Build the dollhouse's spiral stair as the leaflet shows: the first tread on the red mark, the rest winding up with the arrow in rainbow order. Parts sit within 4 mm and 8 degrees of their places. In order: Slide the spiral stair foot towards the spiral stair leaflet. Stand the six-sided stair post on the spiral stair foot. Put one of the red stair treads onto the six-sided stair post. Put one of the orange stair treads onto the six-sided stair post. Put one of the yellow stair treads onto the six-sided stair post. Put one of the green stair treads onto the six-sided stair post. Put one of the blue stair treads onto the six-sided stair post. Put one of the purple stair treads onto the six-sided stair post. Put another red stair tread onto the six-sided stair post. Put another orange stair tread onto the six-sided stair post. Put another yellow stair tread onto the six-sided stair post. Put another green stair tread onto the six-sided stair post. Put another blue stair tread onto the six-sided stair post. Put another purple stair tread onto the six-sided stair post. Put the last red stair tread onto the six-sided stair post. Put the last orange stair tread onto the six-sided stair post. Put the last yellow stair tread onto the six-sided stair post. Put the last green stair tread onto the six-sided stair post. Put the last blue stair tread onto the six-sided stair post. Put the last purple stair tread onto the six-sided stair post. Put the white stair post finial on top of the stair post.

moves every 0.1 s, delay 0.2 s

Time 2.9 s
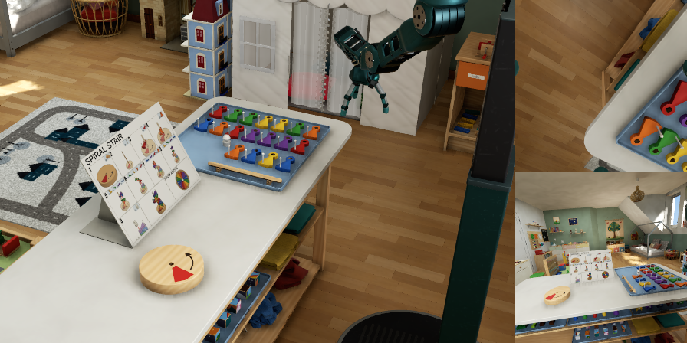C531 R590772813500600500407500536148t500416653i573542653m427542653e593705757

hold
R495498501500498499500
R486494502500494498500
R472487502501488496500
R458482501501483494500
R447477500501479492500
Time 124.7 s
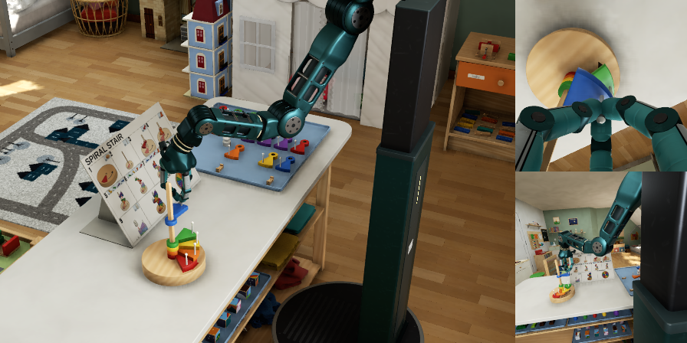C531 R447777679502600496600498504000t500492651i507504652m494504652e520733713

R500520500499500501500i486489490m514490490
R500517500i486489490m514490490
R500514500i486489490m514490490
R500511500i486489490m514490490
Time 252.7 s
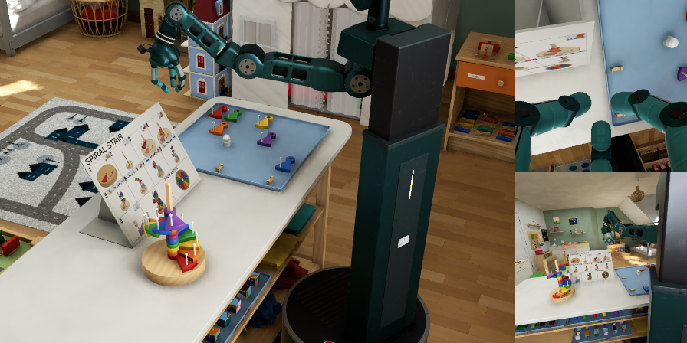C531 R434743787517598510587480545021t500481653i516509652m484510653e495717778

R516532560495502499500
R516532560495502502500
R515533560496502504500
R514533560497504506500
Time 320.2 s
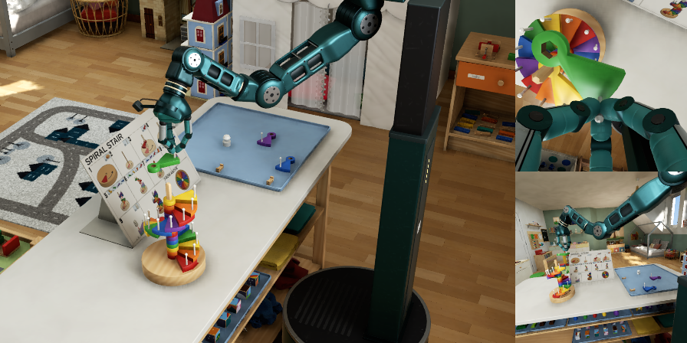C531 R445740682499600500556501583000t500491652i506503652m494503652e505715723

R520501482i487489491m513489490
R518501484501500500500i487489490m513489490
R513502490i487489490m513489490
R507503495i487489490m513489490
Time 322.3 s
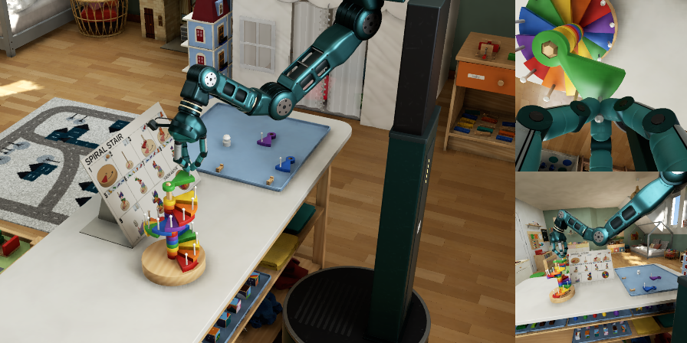C531 R455748673500600502556499583000t500491652i506503652m494503652e513722719

R500512500i487489490m513488490
R500513501499500501500i488489490m513488490
R500512501i488489490m513488490
R500510501i488489491m513488491
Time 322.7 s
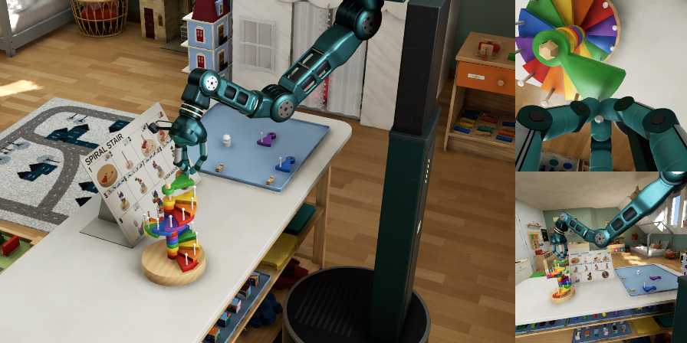C531 R455751673498600500556501583000t500491652i506503652m494503652e514725720

R501508501i488489491m513488490
R501506501i488489491m513488490
R501504501i488489491m513488490
Ri488489491m513488490
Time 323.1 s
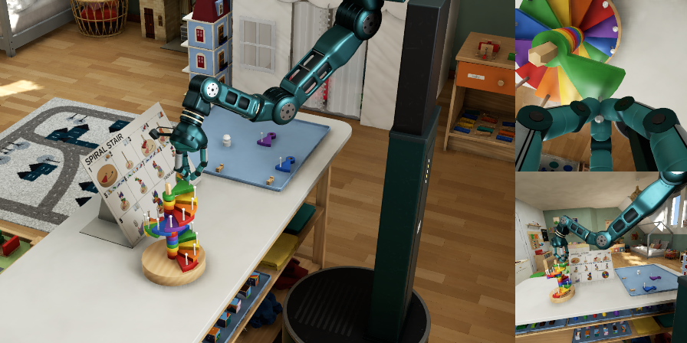C531 R455756673498600500556502583000t500491652i506503652m494503652e516727721

Ri488489491m513488490
Ri488489491m513488490
Ri488489491m513488490
Rt500512493i489490492m512490491
Rt500505497i495495496m505495496
Rt500499500i501500500m499500500
R500499500t500499500
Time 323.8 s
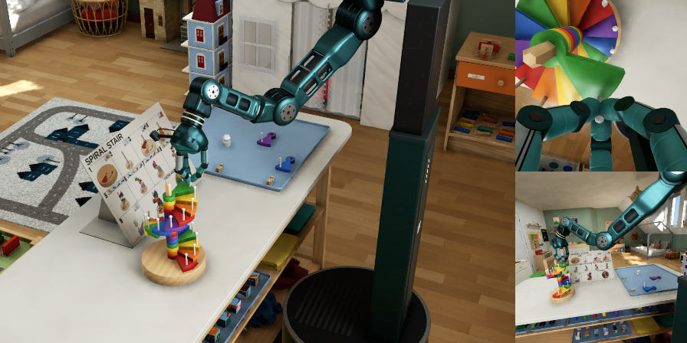C531 R455757674497600500556502583000t500491652i506503652m494503652e516728721

Rt500498500i501501500m499501500
Rt500498500i502501500m498501500
Rt500496500i503502500m497502500
Rt500492500i508505500m491505500
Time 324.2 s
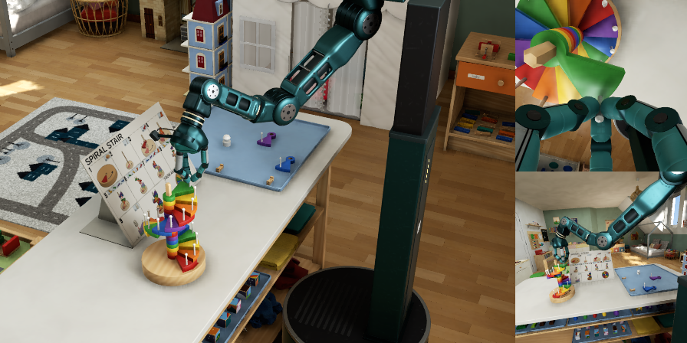C531 R455757674497600500556502583003t500489652i508504652m492504653e516728721

Rt500494500
hold
Ri503502500
hold
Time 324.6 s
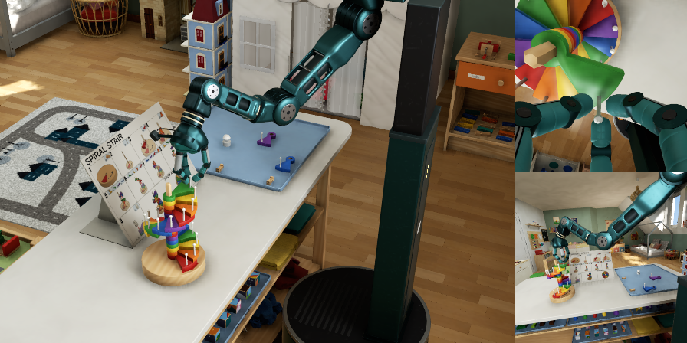C531 R455757674497600500556502583014t500483652i512507652m487507652e516728721

hold
R501496500
R501492500
R504483503
R509473507
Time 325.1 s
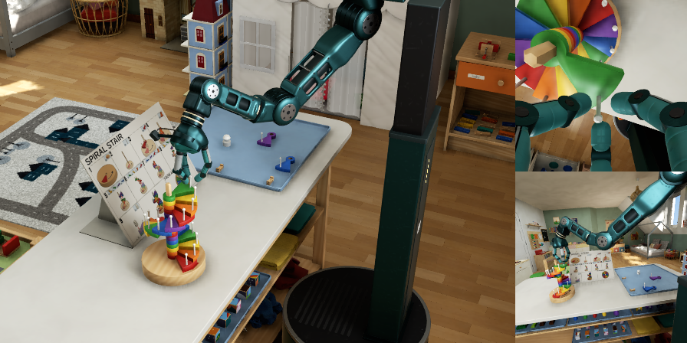C531 R455757674498600500556502583022t500481652i517510652m483510653e516728721

R511471510
R512477510
R508487507
R503495503
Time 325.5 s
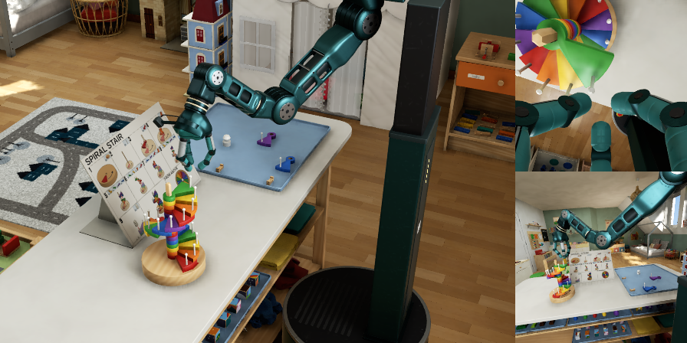C531 R458748675497600499556502583022t500481652i517510652m483510653e515727721

hold
hold
hold
B500500505
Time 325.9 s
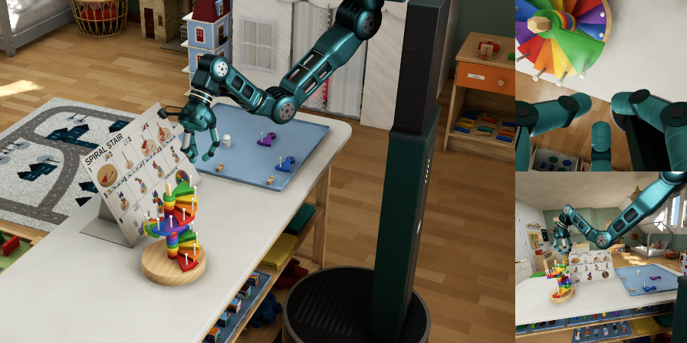C531 R460743678497600499556502583022t500481652i517510652m483510653e515727721

B500500518
R501500499 B500500535
B500500550
B500500561
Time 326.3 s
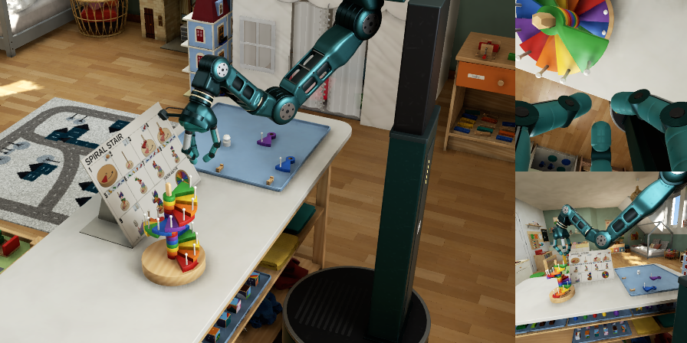C531 R462743675498600499554502584022t500481652i517510652m483510653e516727719

R501500498500499500500 B500500567
B500500569
R500500500500500500500 B500500566
B500500560
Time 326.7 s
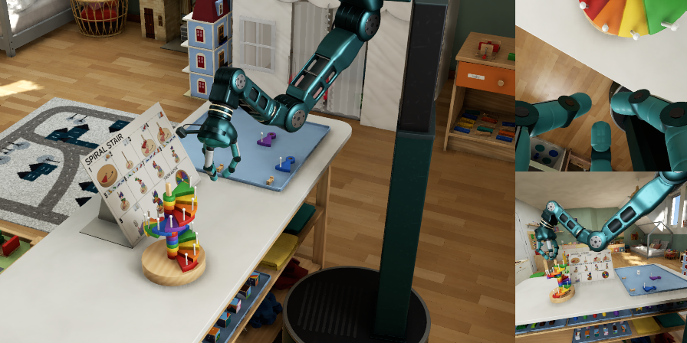C531 R477743653498600499538502592022t500481652i517510652m483510653e523727707

B500500550
B500500537
R499499501 B500500521
R499499502
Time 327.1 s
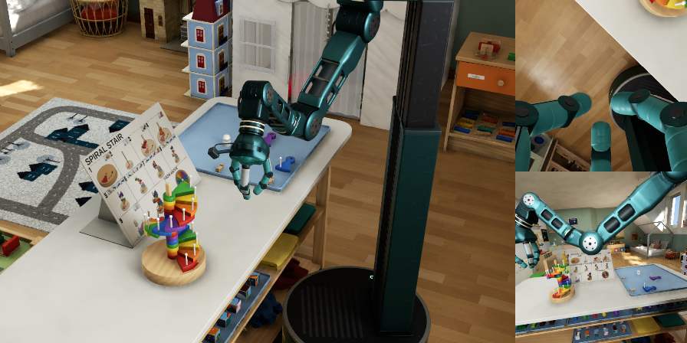C531 R497744634498600499521502598022t500481652i517510652m483510653e532726695

R498500502
hold
hold
hold
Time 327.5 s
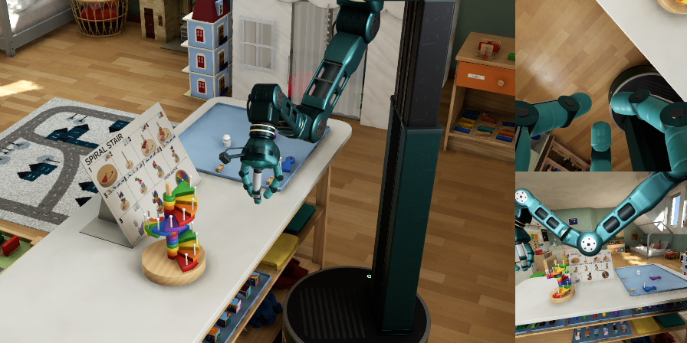C531 R501743631498600499517502599022t500481652i517510652m483510653e534726692

hold
R495503509498496502500
R489507520496492504500
R482513536493486507500
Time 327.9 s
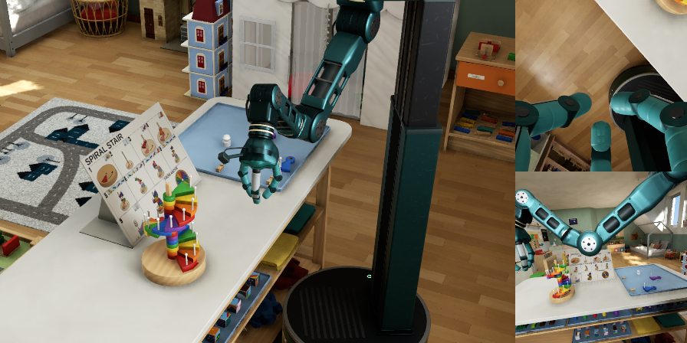C531 R501744631498600499517502599022t500481652i517510652m483510653e534726693

R477516549491481510500
R476518558491478514500
R478517561493476517500
R481517563496476520500
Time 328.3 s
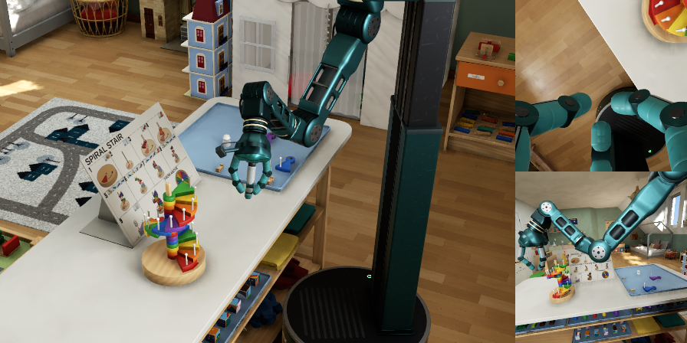C531 R495748642490599490500510599022t500481652i517510652m483510653e532738706

R483516563499477523500
R486516564502478525500
R488515565505479527500
R491516565510481529500
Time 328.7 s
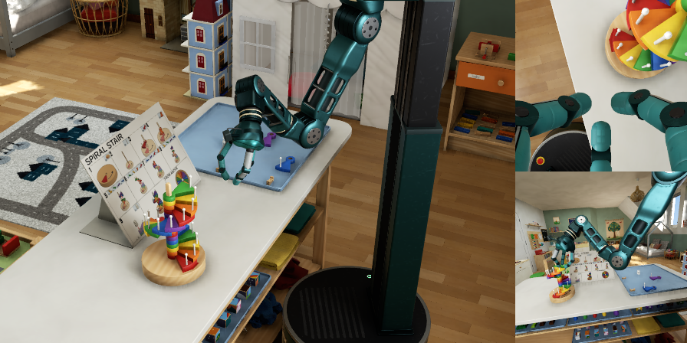C531 R484755672467590472458512590022t500481652i517510652m483510653e537751729

R495517564514482530500
R499518563519484529500
R502519563524486528500
R506521562529487523500
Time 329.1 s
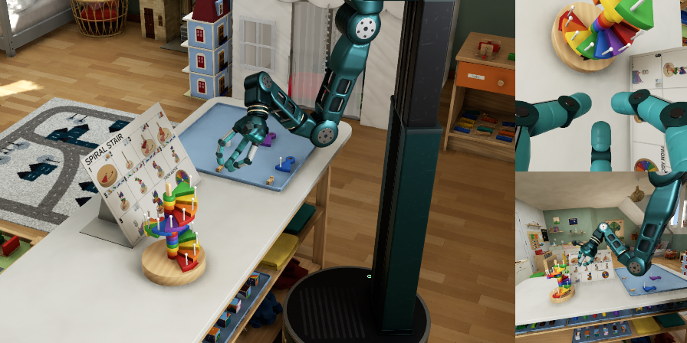C531 R479761700440573467435478573022t500481652i517510652m483510653e551758745

R509523561534489518500
R511524560537490511500
R515526560540490505500
R518527559540490499500
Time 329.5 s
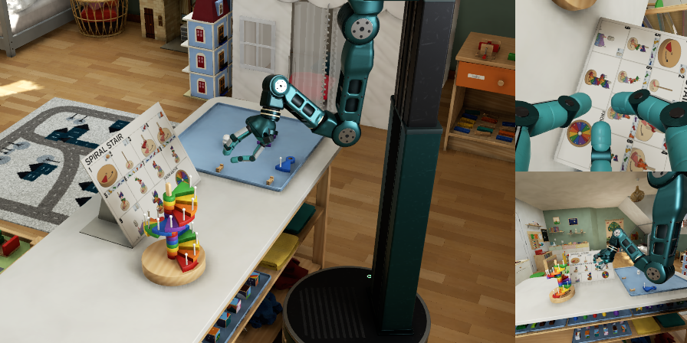C531 R481770727422558479439432540022t500481652i517510652m483510653e570761750

R521527558540490493500
R525527556538488486500
R527526554535487480500
R529525552530485474500
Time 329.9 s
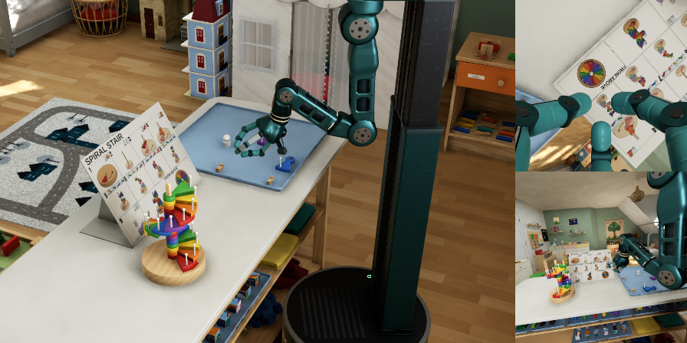C531 R489781753423564500437424486022t500481652i517510652m483510653e581760750

R531523549524482469500
R532521545515480466500t500500501
R532519541506480464500
R530518537499481466500
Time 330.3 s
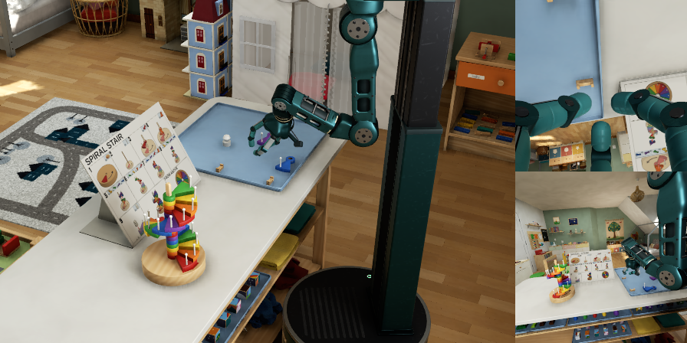C531 R503792776448584515427465442022t500481652i517510652m483510653e582760749

R527517531494482471500
R520519522493487480500
R512521513496493488500
R505518506499497494500
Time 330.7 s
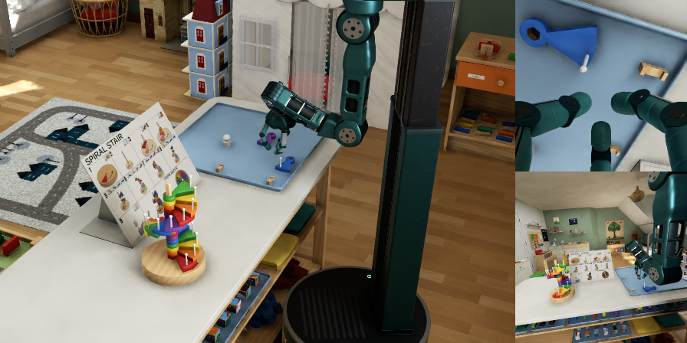C531 R518801791489599505440497420022t500481653i517510652m483510653e572761750

R501511502
R500505500
R499502500
hold
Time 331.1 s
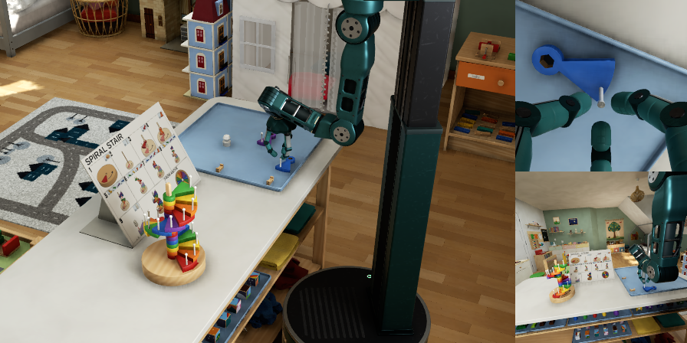C531 R521808794500600500445500416022t500481653i517510652m483510653e570761751

hold
R501509500500499500500t500504500i498499500m503498500
R501517500500498500500t500506500i496498500m505497500
R501514500t500506500
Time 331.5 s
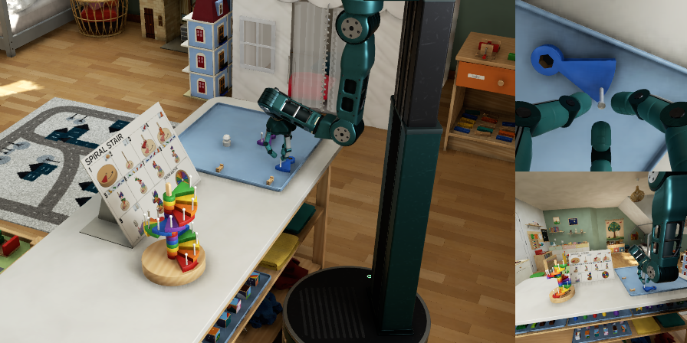C531 R521809794500600500445500417022t500481653i517510652m483510653e570761751

Rt500506500i496498500m505497500
Rt500506500i496498500m505497500
R500499501t500506500i496498500m505497500
R500495500t500506499i496498500m505497499
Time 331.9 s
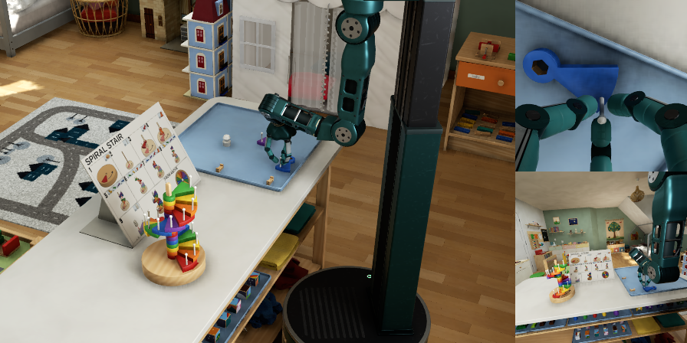C531 R522814794500600500446500416011t500488653i513508652m488507653e571761750

R500489500i496497500m505497499
R500480500500500501500t500501499i499500499m502499499
R499470500501500502500t500506497i493496496m507496496
R500463500502500502500t500511494i487493491m513493491
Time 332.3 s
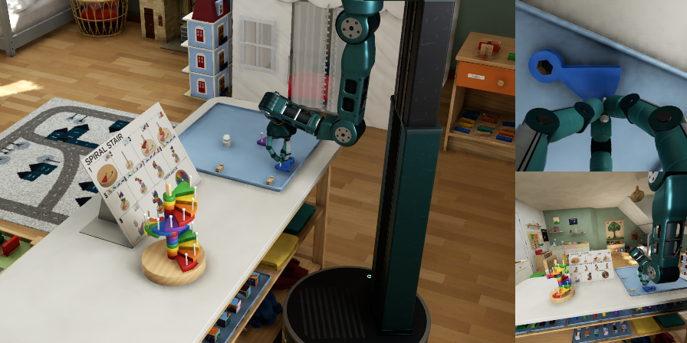C531 R522812794500600500446500416002t500493653i510506653m492505653e571761750

R500462500503500503500t500514492i483490489m517490488
R500470500t500512493m516491489
R500480500501500501500
R500490500501500501500t500510494
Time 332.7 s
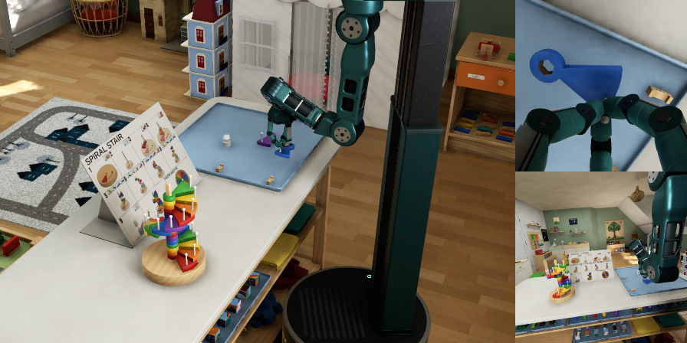C531 R521797794496600503446501416000t500496652i509505652m494504652e570761751

hold
hold
hold
hold
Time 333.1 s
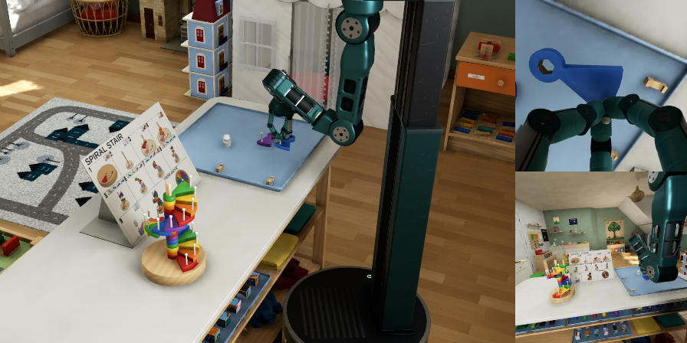C531 R522791794495600505446501416000t500496651i509505652m494504652e569761751

R494499497503503504500
R488497494506507510500
R479494489509513520500
R470492484509518528500i483491489m516492490
R463488480505520533500t500509495i483491489m516492490
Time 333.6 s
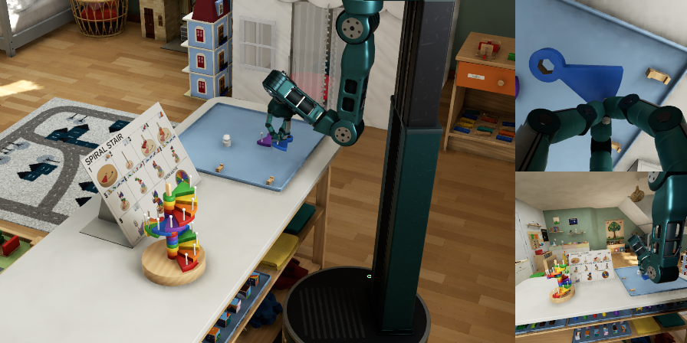C531 R520791794491599508443501418000t500497651i509505652m494504652e571761750

R458485477499522536500i483491489m516492490
R455482474489523537500i483491489m516493490
R454479472481522536500i483491489m516493490
R453476469473520532500i482491489m516493490
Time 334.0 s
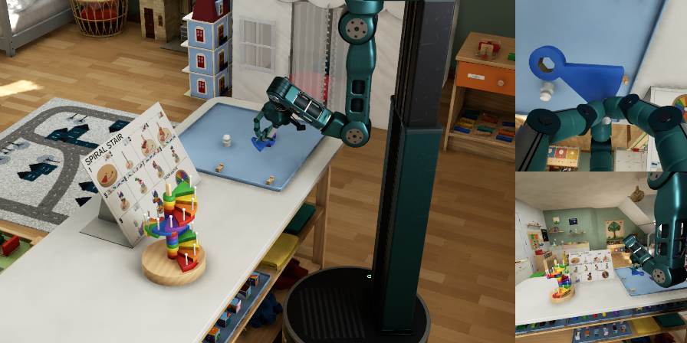C531 R505786786455586525427480435000t500497651i509505652m494504652e577761749

R452474466467519528500i482491489m516493490
R453472463463518523500i482491489m516493490
R455472461459516518500i482491489m516493490
R458473459457515512500i482491489m516493490
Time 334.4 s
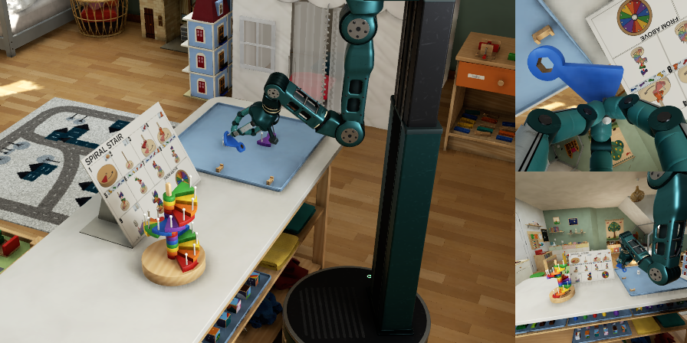C531 R484776773425562523434429474000t500497651i509505652m494504652e570761750

R461472457456516505500i482491489m517494490
R465473455456516497500i482491488m517494490
R468476454459517490500i482491488m517494490
R472478453464519482500i482491489m517494490
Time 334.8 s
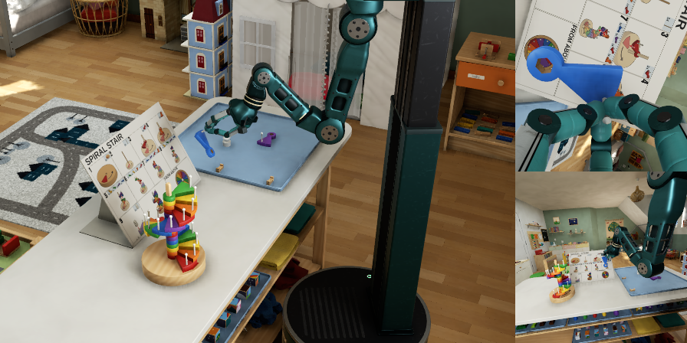C531 R465764755416553510453420538000t500497651i509505652m494504652e554759752

R476480452468520476500i482491489m517494490
R479480450473522473500i482491489m517494490
R482479447478526470500i482491489m517494490
R485478443484529468500i482492489m517494490
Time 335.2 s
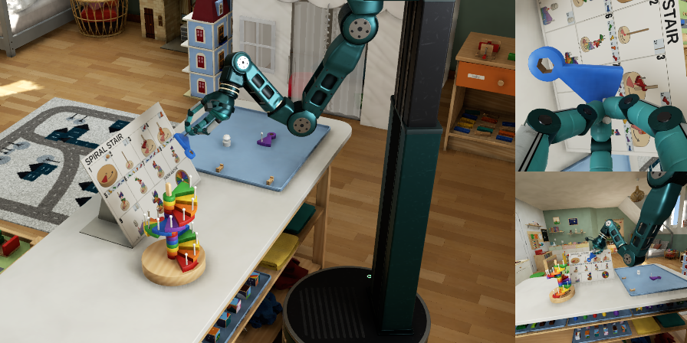C531 R451754732433574496464472589000t500497651i509505652m494504652e532751750

R488477440490531469500i482492488m517495490
R492477441495531473500t501508496i482491488m517495490
R495480448499528477500t501508496i482491488m517495490
R498486464501520485500i482492488m517495490
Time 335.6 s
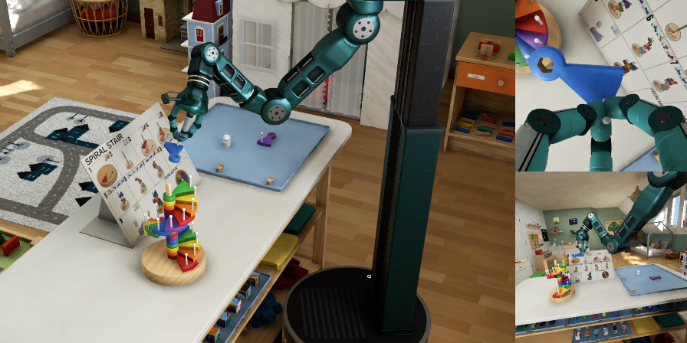C531 R446747711467594495495503600000t500497651i509505652m494503652e511734737

R500492480501512493500t501508495i482492488m517495490
R500497493501506497500t501508495i482492488m517495490
Rt501508495i482492488m517495490
R499500501499500501500t501508496i482492489m517495490
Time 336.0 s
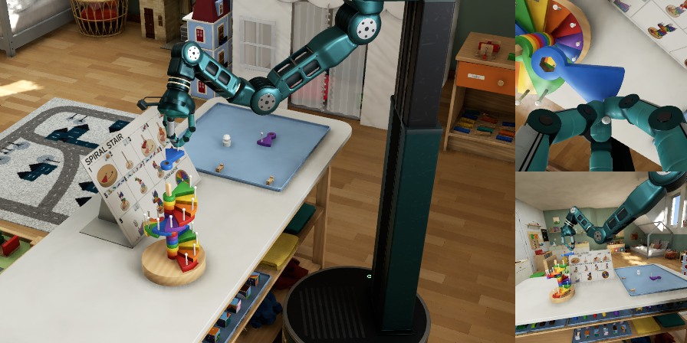C531 R446740691497600502532499595000t500497651i509505652m494503652e503721725

Rt501508496i481492488m517495490
Rt501508496i481492488m517495490
R500500499t501508495i481492488m517495490
R502500491500498500500t501508495i481492488m517495490
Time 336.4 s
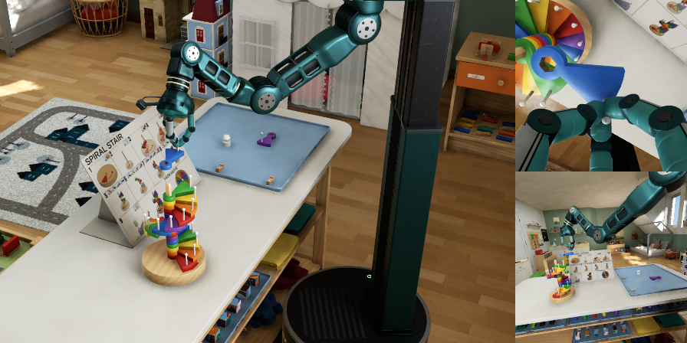C531 R445740690497600501534500594000t500497651i509505652m494503652e503721725

R503500482501497500500t501508496i481492488m517495490
R504500476501497500500t501507496i481492488m518495490
R504500474500498500500t501507496i481492488m518496490
R503500479t501508496i481492488m518496490
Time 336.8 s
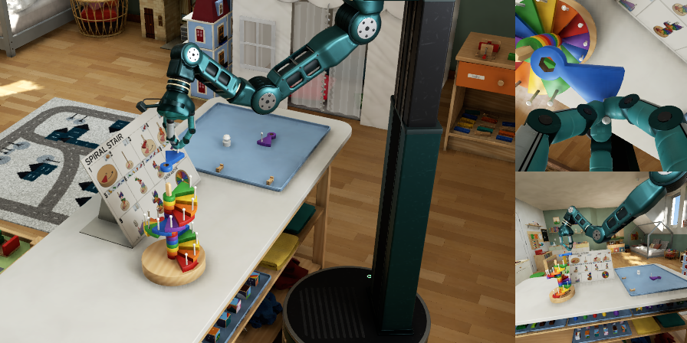C531 R446740687497600502531499595000t500497651i509505652m494503652e504720722

R502501486t501507496i481492488m518496490
R501504493t501507496i481492488m518496490
R500506499t501507496i481492488m518496490
R500507501t501507496i481492488m518496490
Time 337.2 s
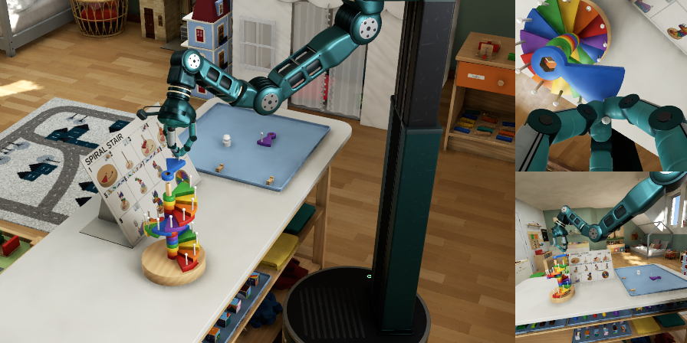C531 R447740677497600502530499595000t500496652i509505652m494503652e505718718

R500508500t501507496i481492488m518496490
R500509500t501507496i481492488m518496490
R500509500t501507496i481492488m518496490
R500510500t501507496i481492488m518496490
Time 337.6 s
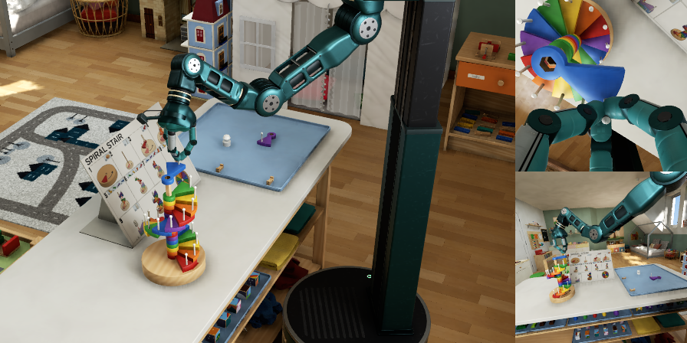C531 R447743677497600502530499595000t500496651i509505652m494503652e505719718

R500510500500499500500t501507496i481492488m518496490
R500507500t501507496i481492488m518496490
Rt501507496i481492488m518496490
Rt501507496i481492488m518496490
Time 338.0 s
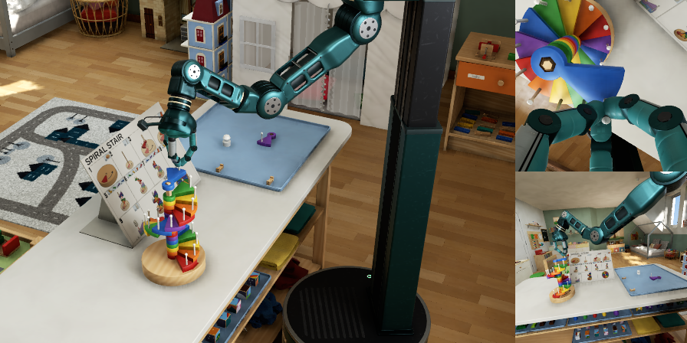C531 R447748677497600502529499596000t500496651i509505652m494503652e506721718

Rt501507497i481492488m518496490
Rt501507497i481492488m518496490
Rt501507497i481492488m518496490
Rt501507496i481492488m518497490
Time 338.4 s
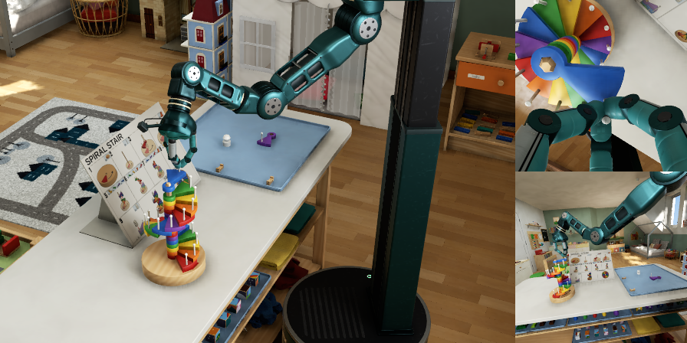C531 R447749677497600502529499596000t500496652i509505652m494503652e507721718

Rt501507496i481492488m518497490
R500502500t501507496i481492488m518497490
R500505500499500501500t501506496i480492488m518497490
R501508500498500501500t501506496i480492488m518497490
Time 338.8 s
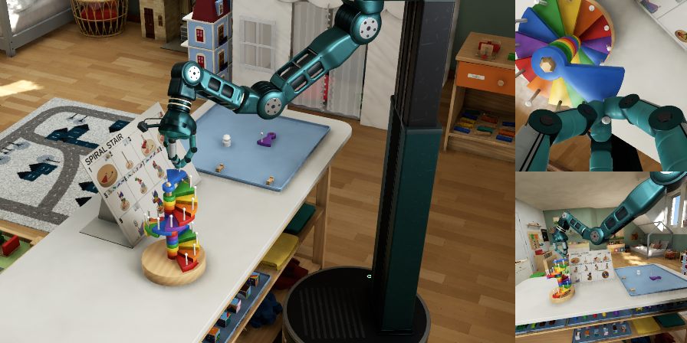C531 R447749677497600502529499596000t500497652i509505652m494504652e507721718

R500510501497500501500t501506496i480492487m518497490
R500510502t501506496i480492487m518497490
R501508502499500500500t501506497i480492488m518497490
R501505501t501506497i480492487m518497490
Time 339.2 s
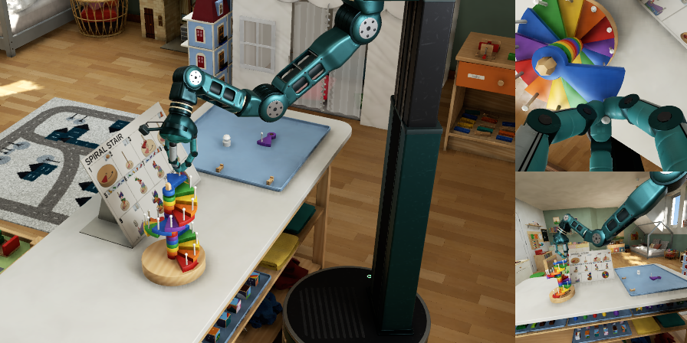C531 R448752677496600499529502596000t500496651i509505652m494504652e508724720

R501503501t501506497i480492487m518497490
Rt501506497i480492487m518497490
Rt501506497i480492487m518497490
Rt501506497i480492487m518497490
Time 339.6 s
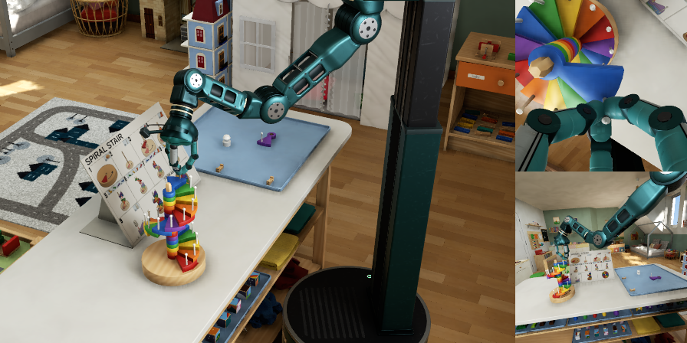C531 R448754677496600498529503596000t500496651i509505652m494504652e509726721

Rt501504498i482493489m515498492
Rt501502499i489496494m509499496
R500499500t500501500i497499499m503500499
Rt500499500i501500500m499500500
hold
